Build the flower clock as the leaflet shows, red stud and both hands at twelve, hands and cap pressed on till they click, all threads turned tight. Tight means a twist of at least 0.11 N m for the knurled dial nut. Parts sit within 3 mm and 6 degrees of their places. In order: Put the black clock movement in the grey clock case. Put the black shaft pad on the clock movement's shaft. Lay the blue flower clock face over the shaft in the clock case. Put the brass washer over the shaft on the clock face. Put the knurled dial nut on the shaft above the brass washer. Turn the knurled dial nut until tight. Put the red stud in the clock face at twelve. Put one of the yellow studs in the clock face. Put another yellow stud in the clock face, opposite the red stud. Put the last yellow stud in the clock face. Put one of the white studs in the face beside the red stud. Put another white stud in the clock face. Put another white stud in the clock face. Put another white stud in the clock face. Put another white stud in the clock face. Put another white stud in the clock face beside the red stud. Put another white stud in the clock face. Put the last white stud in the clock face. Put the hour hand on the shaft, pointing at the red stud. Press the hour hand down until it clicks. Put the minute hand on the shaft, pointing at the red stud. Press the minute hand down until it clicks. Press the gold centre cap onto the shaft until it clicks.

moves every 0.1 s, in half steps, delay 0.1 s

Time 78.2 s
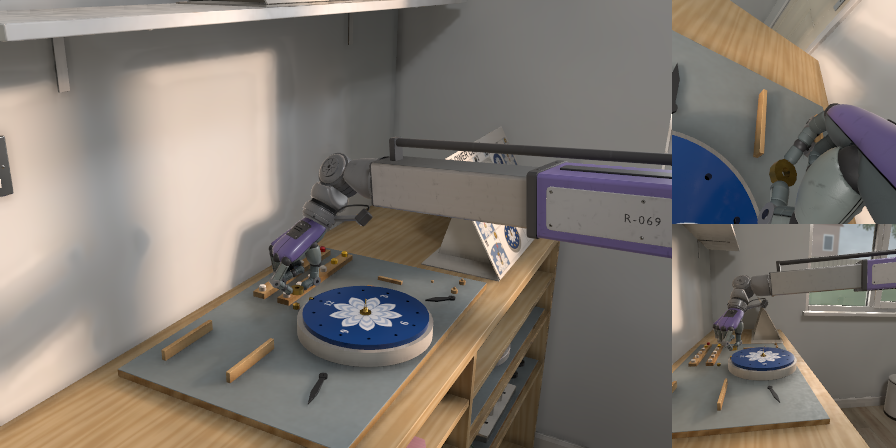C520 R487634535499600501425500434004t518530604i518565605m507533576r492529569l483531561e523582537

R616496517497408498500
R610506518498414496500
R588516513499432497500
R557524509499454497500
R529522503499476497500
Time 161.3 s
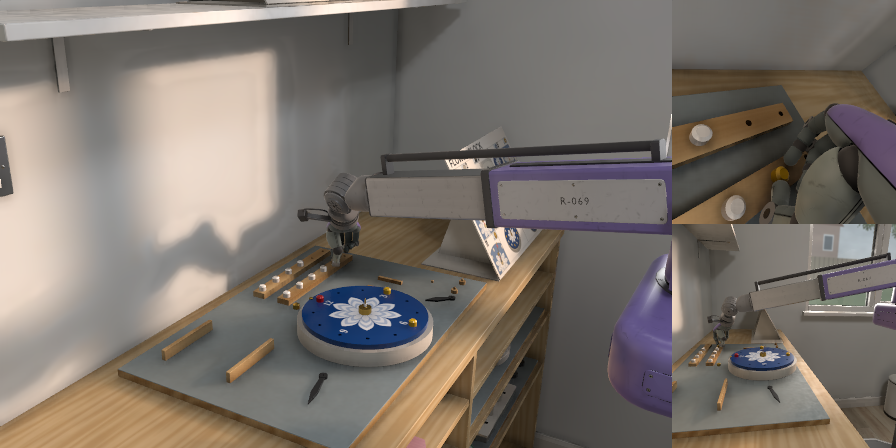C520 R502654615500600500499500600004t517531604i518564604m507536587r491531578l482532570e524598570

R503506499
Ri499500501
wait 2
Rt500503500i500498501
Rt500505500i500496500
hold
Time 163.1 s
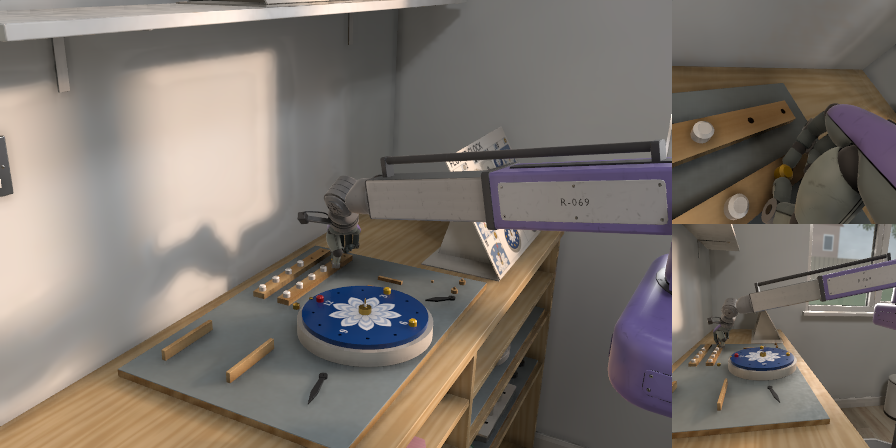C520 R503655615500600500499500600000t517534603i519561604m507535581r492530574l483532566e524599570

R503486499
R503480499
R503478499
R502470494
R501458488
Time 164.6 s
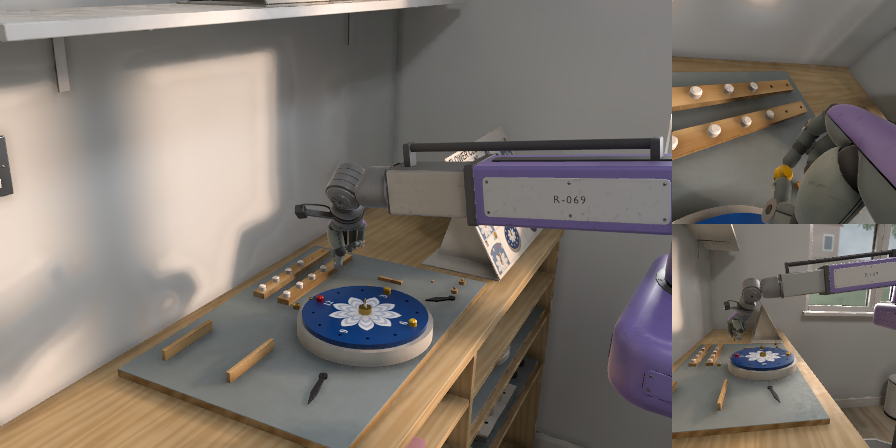C520 R504637570500600501499499600000t517534603i518561605m507535581r492530574l483532566e528583531

R505500383
R504502385
R503504382
R503506382
R503510387
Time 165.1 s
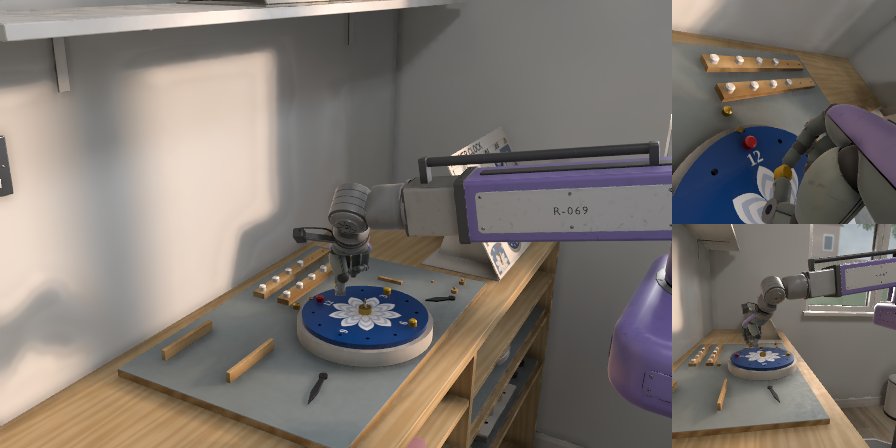C520 R504637539500600501499499600000t517534603i518561605m507535581r492530574l483532566e531583505

R503516397
R504524418
R501528448
R500524474
hold
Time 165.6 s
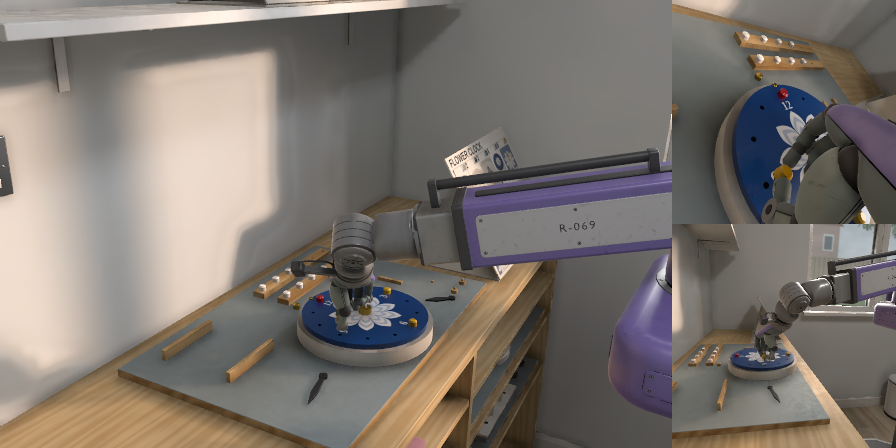C520 R505643519500600500499500600000t517534603i518561605m507535581r492530574l483532566e533586485

hold
hold
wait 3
R501500503
hold
hold
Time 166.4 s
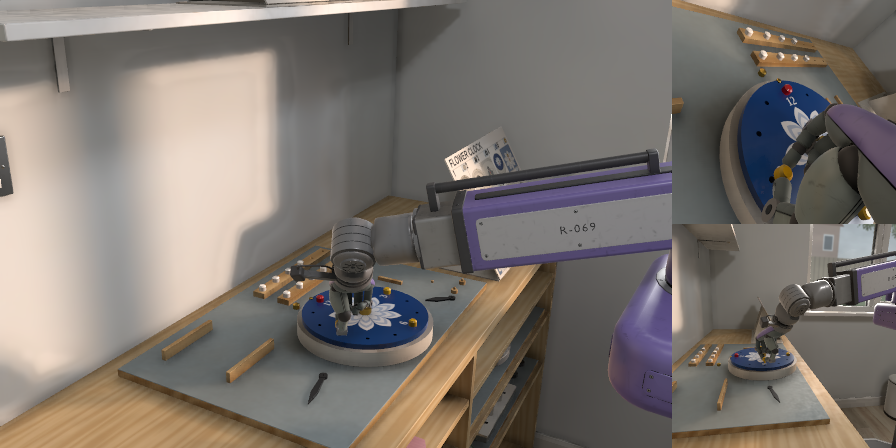C520 R505644518500600500499500600000t517534603i518561605m507535581r492530574l483532566e532588485

hold
R503504499
R503508499
R502510501
R502510501
R503508502
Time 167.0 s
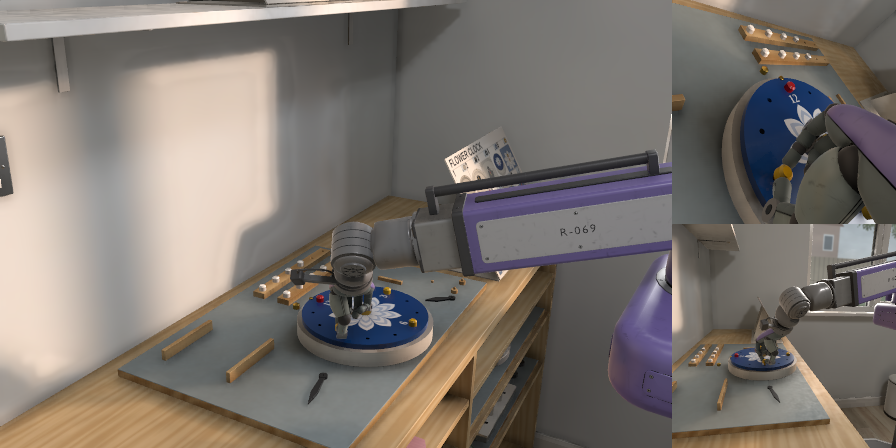C520 R505646518500600500499500600000t517534603i518561605m507535581r492530574l483532566e532589485

R503506502
R502504501
hold
R502500501
R502500501
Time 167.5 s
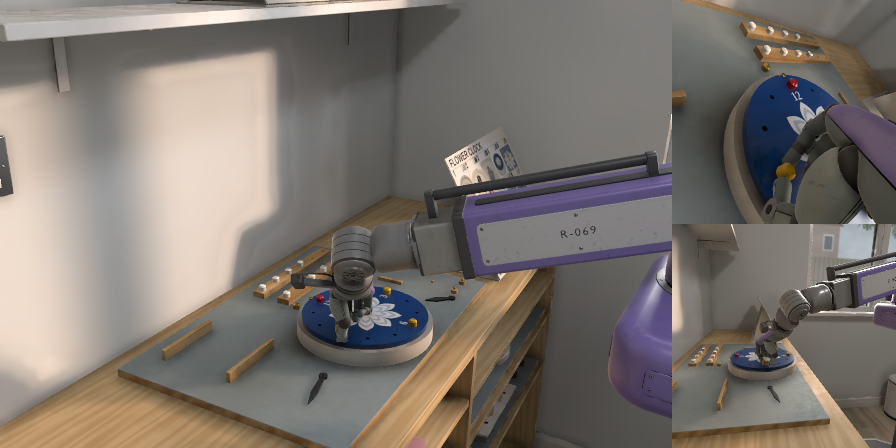C520 R505647518500600500499500600000t517534603i518561605m507535581r492530574l483532566e532590485

hold
hold
R502496501
R502492501
R502488501
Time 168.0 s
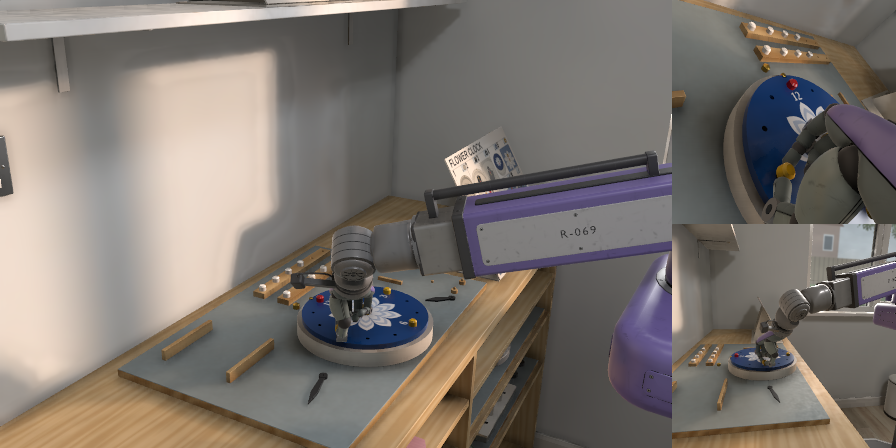C520 R505647518500600500499500600000t517534603i518561605m507535581r492530574l483532566e532590485

R502486501
R502486501
R502488501t500501501i500498499
hold
hold
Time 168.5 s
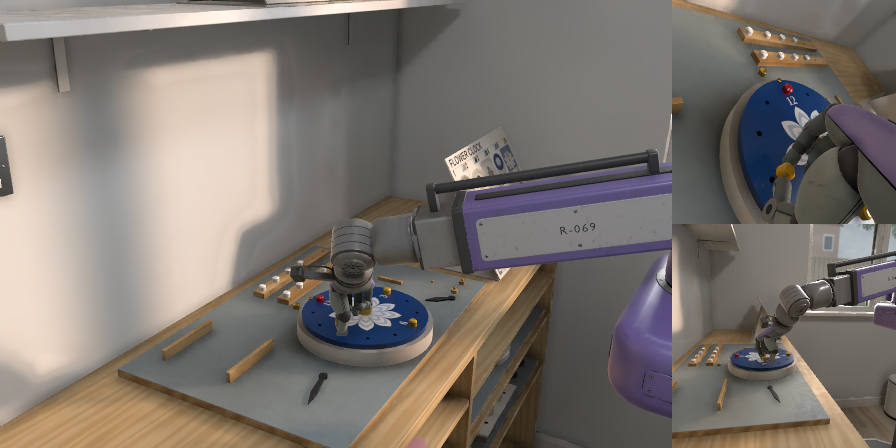C520 R505644518500600500499500600000t517534604i519560604m507535581r492530574l483532566e532588485

hold
R504506501
R504514501
R504514501
R503510499
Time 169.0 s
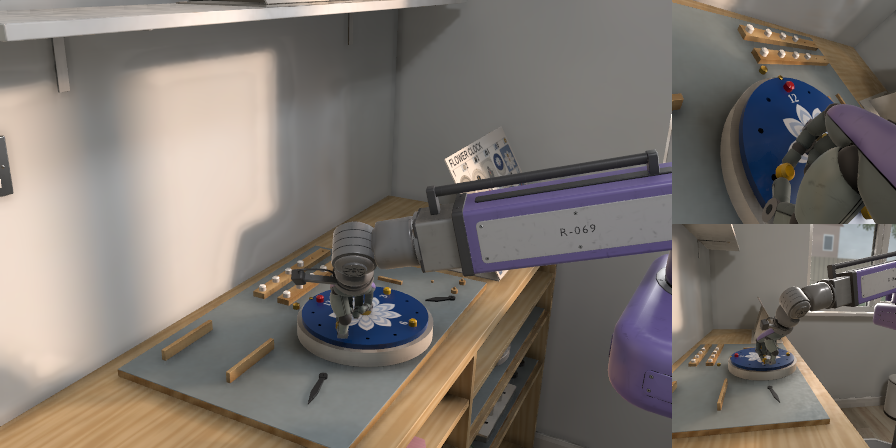C520 R505646518500600500499500600000t517534605i519560604m507535581r492530574l483532566e533589485

R502504501
Rt500502499i500498499
hold
R500500500t501502499
R501500498
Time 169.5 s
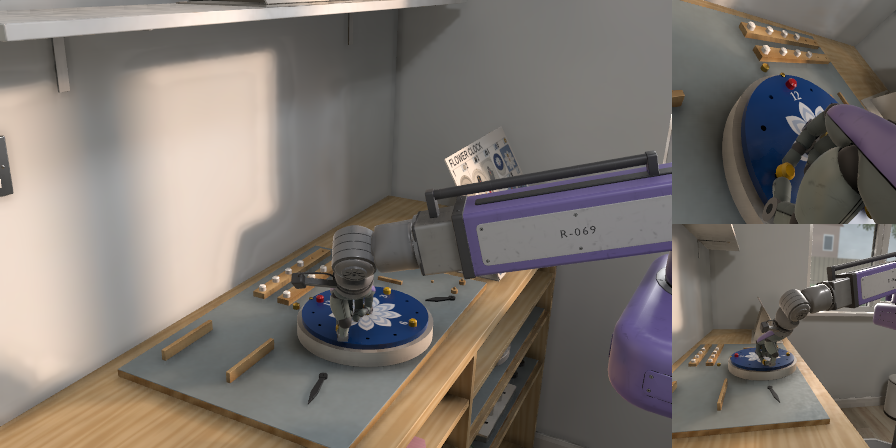C520 R505647518500600500499500600000t517535604i519560604m507534581r492530574l483532566e532590485

hold
R504498501
hold
hold
R501500503
hold
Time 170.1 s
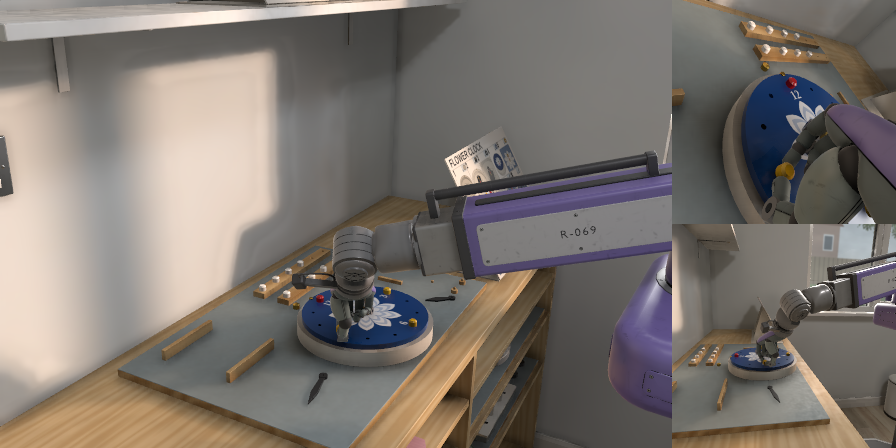C520 R505647518500600500499500600000t518535604i519560604m507534581r492530574l483532566e533590485

hold
hold
hold
R502500501
hold
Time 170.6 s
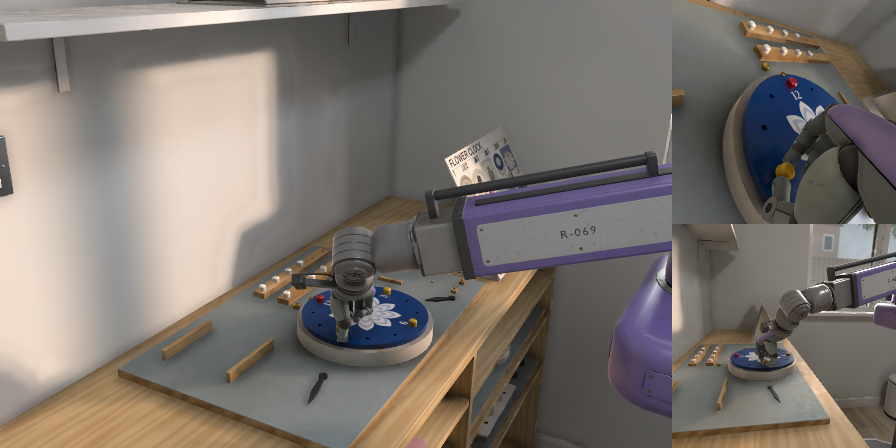C520 R505647518500600500499500600000t518535604i519560604m507534581r492530574l483532566e533590485

R502500501
hold
hold
Rt500501500i500499500r500500499
Rt500499500i500501500r500500501
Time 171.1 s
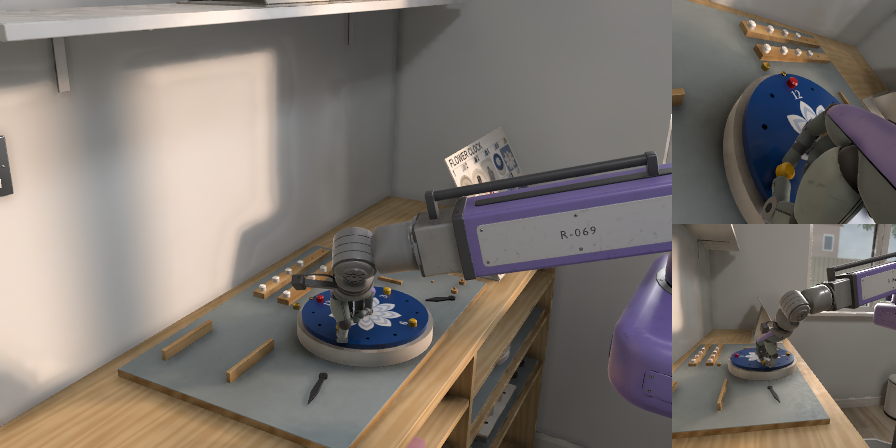C520 R505647518500600500499500600000t518535604i519560604m507534581r492530574l483532566e532591485

Rr499500500
Rt500499500i500501500r500500499
Rt500499500i500501500r500500499
Rt500498500i500501500
Rt500496501i499503501
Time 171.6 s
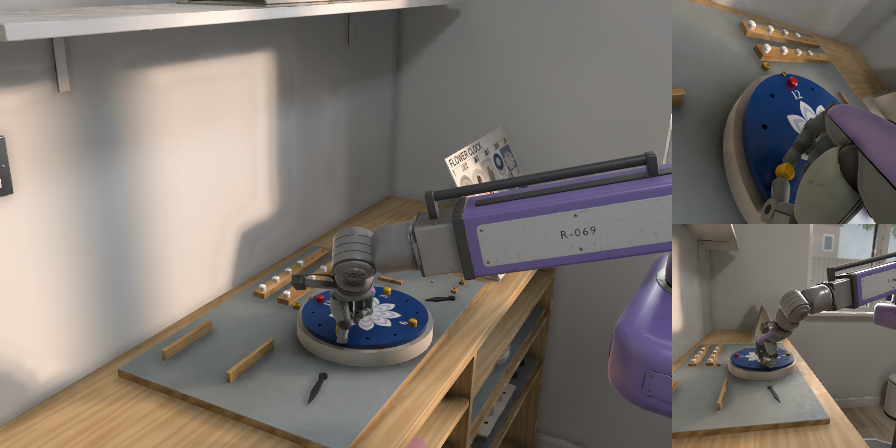C520 R505647518500600500499500600000t518533604i519561604m507535581r492530574l483532566e532591485

Rt500497500i499502500
Rt500499499m500501502r500500501l500500502
Ri500501500m500501503r500501502
Rt499501500r500501503l500500504
Rm499501503l500501502
Rl500501502
Rm500501502l500501502
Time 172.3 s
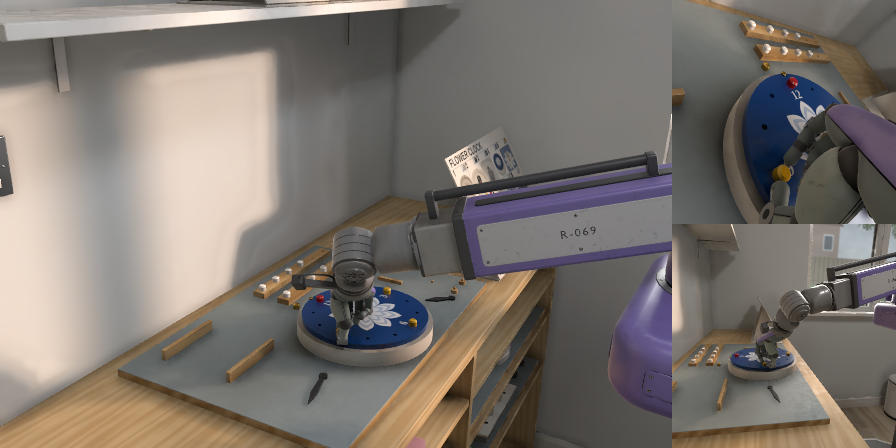C520 R505647518500600500499500600004t517531604i518564605m506536585r492531577l482532569e532591485

hold
R502496501m500500501
R502492501
R502486501
R503478499
R501470506
R498462518
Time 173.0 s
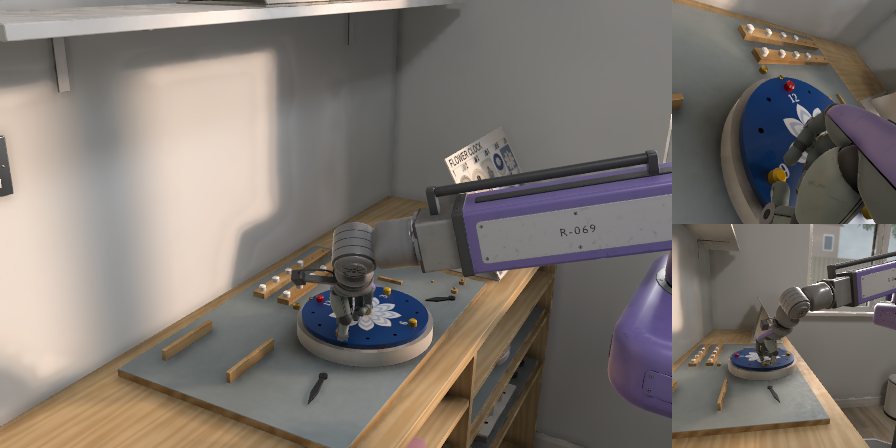C520 R505645518500600500499500600004t517531604i518564605m506536587r492532578l482532570e533588485

R490462544
R484470576
R478478603
R476484620
R473490628
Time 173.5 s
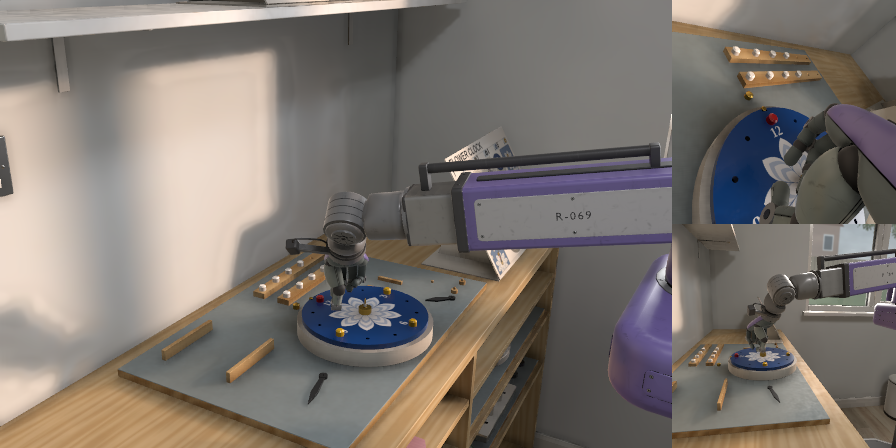C520 R502637532501600499499501600004t517531604i518564605m506536587r492532578l482532570e529582497

R471494632
R472498630
R472502630
R472504630
R471508627
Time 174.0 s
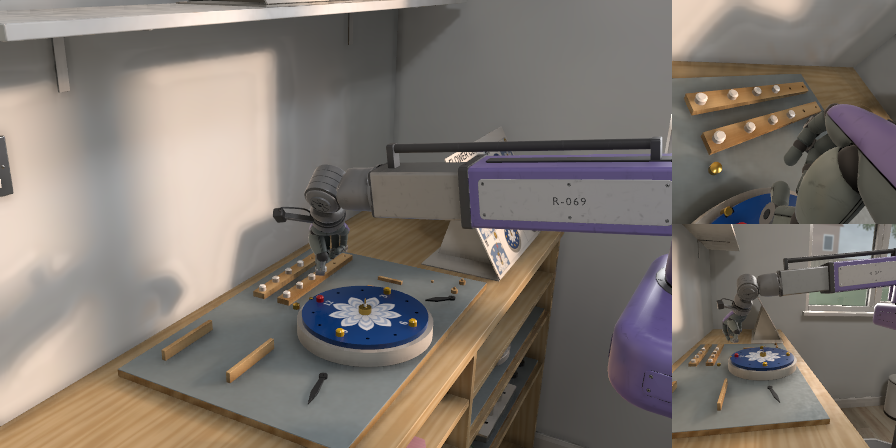C520 R494636566501600499499501600004t517531604i518564605m506536587r492532578l482532570e519582526

R471512627
R471516627
R474524622
R478532610
R483540584
